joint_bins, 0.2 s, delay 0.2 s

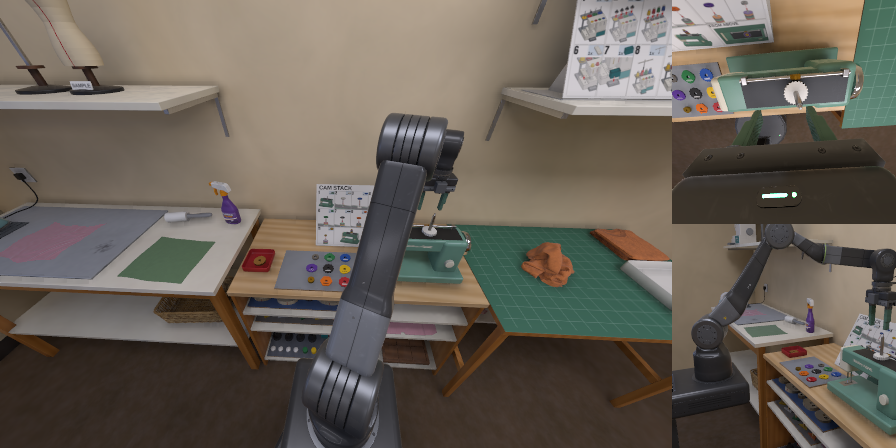R joints 21 44 52 0 84 -23, 613 -287 331, 0 0 -100, 2 -100 0, 63. Torso joints 482. Base. Camera -82 4 776, 79 5 -62, 7 -100 0

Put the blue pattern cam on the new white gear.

112 123 141 128 121 144 145 128 128 128 128
